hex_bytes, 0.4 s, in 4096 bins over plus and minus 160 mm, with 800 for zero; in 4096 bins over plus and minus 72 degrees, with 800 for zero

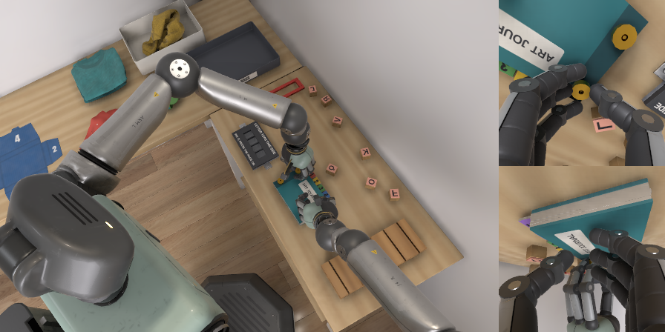R 31 1038 402, -13 74 66, -98 1 -21, 16, tips 0 -18 145, 23 16 146, 0 16 146, -23 16 147. L -8 1050 518, -1 100 1, -85 -1 52, 16, tips 0 17 145, 23 -5 145, 0 -17 147, -23 -5 146. Base. Camera 1892, -14 88 45, 99 15 0

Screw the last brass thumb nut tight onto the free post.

800800800800800800DFB8008008008008008008008008008008008007EE8067FF801800D8AFE48007EC7F280080C7FF80081F7F980080D7F9800800800
